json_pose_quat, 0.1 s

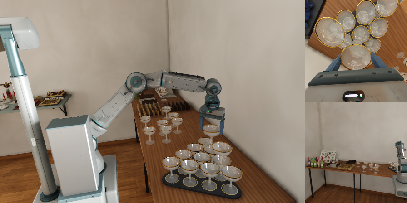R -7 -625 260, 4 -2 -100, 71 70 1, 88. Base. Camera -855 -195 729, 94 -15 -31, -18 -98 -6
{"arm": {"position": [-0.007, -0.625, 0.260], "rotation": [0.023, 0.387, 0.922, -0.003], "gripper": 0.088}, "base": [0.000, 0.000, 0.000]}

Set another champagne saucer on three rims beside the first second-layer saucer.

{"arm": {"position": [-0.014, -0.626, 0.256], "rotation": [0.023, 0.388, 0.921, -0.005], "gripper": 0.082}}
